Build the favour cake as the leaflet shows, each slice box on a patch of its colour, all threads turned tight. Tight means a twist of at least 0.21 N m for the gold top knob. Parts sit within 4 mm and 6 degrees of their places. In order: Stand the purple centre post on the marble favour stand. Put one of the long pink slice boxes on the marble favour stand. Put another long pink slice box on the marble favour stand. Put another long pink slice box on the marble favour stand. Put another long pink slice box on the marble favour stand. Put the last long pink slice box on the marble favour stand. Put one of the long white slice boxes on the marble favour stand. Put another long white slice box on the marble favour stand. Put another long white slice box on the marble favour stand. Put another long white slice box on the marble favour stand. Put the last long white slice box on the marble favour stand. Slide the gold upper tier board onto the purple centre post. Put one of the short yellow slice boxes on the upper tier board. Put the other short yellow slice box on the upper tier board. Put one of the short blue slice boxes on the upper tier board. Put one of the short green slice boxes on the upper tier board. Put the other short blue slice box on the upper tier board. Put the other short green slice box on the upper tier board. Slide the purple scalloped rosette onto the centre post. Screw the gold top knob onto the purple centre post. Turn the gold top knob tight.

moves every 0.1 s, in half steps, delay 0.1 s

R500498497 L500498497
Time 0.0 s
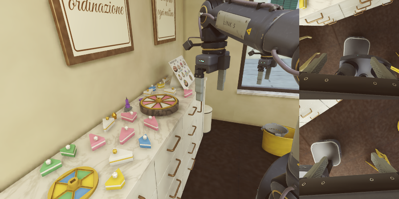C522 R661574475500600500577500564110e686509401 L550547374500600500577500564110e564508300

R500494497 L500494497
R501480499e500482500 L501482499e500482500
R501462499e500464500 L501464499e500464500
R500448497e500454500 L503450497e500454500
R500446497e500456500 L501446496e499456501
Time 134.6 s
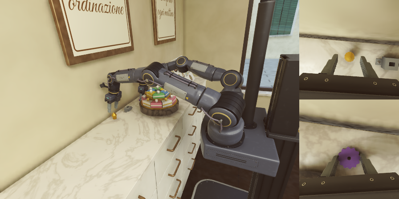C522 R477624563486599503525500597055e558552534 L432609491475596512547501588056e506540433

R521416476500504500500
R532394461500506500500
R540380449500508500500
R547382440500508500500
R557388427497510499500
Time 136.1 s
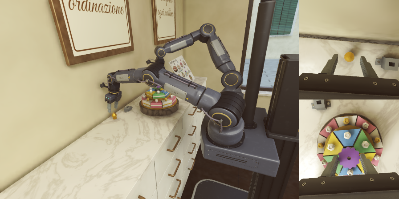C522 R511583521487599506547501588055e594504525 L432609492475596512547501588056e506541434

hold
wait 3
R499500498
hold
hold
hold
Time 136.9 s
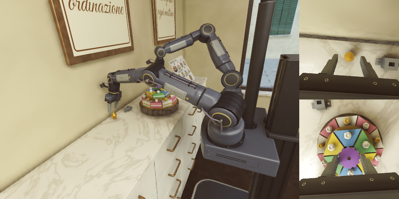C522 R511583521487599506547500588055e594504525 L432609492475596512547501588056e506541434

L504516498
R502500499 L506534500
R504518498500502500500 L506546498
R504534498 L504544498
R504534498502502499500 L501534497
R504520498 L502522499502500499460
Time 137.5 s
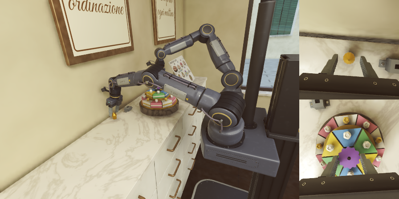C522 R511587521487599506548500588055e593504525 L433618492475596512547501588056e506543434

R503510497 L504512498502500499460
R501504497 L504506498500500500460
hold
R502500499
L501498497500500500460
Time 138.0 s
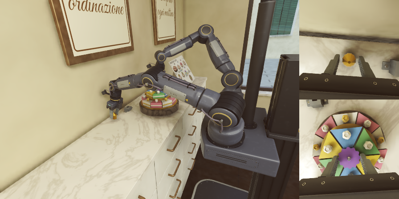C522 R511590521488599507549500587055e592505526 L433621492476596513547500588040e505545434

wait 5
R502500499500500500511
hold
hold
hold
hold
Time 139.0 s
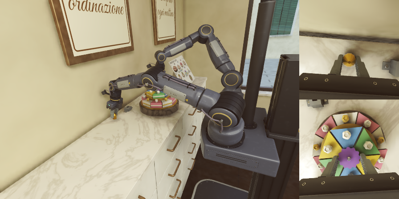C522 R511590521487599507549500587057e592505526 L433621492476596513547500588030e505545434

hold
hold
hold
R506480498 L512482502501498502500
R517466499 L525464507501496502500
R551462503499500498500 L551444518500490500500
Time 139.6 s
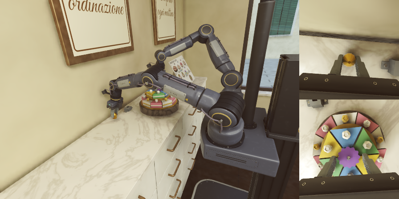C522 R511588521487599507548500587066e592505525 L434619492475596513546500589030e505544434

R587470507498500494540 L576434527500486500500
R615482511495500493540 L596428534500482500500
R627496510495500493540 L603428535500480500500
R629504510497500493540 L604432537499480498500
R629504510496500491540 L604432537499480498500
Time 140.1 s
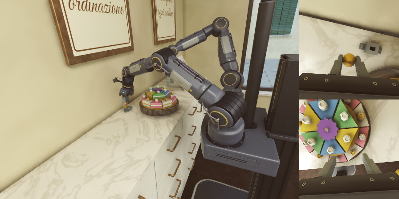C522 R537584524492600504548500588070e612497521 L455603500473596509533500595030e518525437

R630504511496500491533 L607430538500480500500
R625504509495500493500 L606430537500480500500e559462512
R609504507495500493500 L604432537500480500500
R587502506497500493500 L604436537500480500500
R562502505 L610446541500480500500
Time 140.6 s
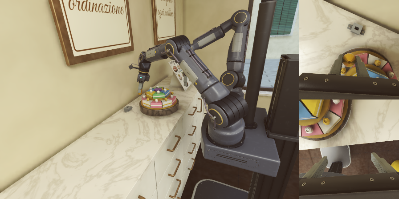C522 R567585527497600501548501588110e634491505 L482585511472596504515500599030e534514440

R542500502 L612458541500478500500
R520500501 L596474534500480500500
R506498498499500498500 L580486527499484498500
L558492520499490498500
L539494512500494500500
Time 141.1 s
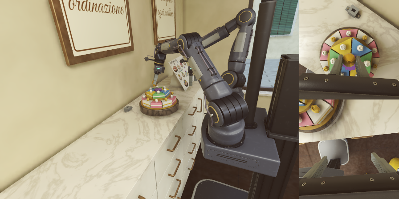C522 R574585527500600500548500588110e638490499 L507578520472596499498501600030e549511447

L521496504
L508496499502498499500
L501498497
hold
hold
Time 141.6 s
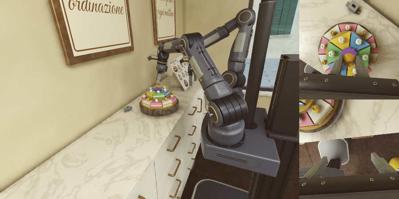C522 R574585527500600500548500588110e638490500 L511577522472596499496500600030e551512448

hold
L501508497
L500518496
L500524496
L500524496
L501518497
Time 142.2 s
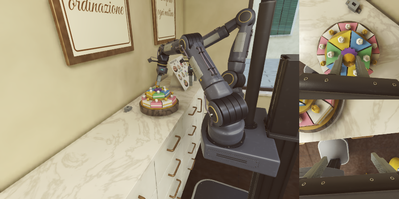C522 R574585527500600500548500588110e638490500 L511581522472596499496500600030e551512448

L501512497
L501506497
L501502497500508500500
L499500498500548500500
L499500498500592500500
